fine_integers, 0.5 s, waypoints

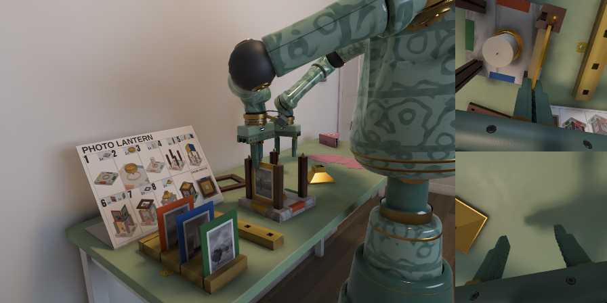R 400 -326 86, 1 1 -100, 97 -23 0, 62. L 400 61 145, 0 -1 -100, 44 90 -1, 2. Base. Camera 128 904 394, 39 -89 -23, -92 -39 -5
40038,-32608,8580,-24649,-19410,-155,6236,39993,6126,14493,-7099,-30572,104,197,0,0,0

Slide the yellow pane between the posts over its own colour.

40042,-32593,8592,-24649,-19414,-151,6236,39969,6155,14572,-7111,-30599,181,2460,2,5,4
